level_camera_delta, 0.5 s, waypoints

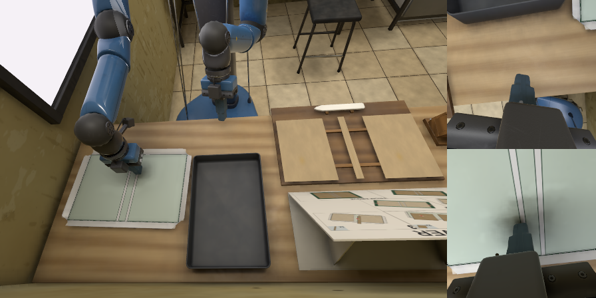R -324 605 270, 0 100 0, -100 0 0, 0. L -52 551 420, 0 92 -39, -95 13 29, 0. Base. Camera 620, -8 88 48, 100 9 0

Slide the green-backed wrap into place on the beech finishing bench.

R502506504500500500500 L500500500
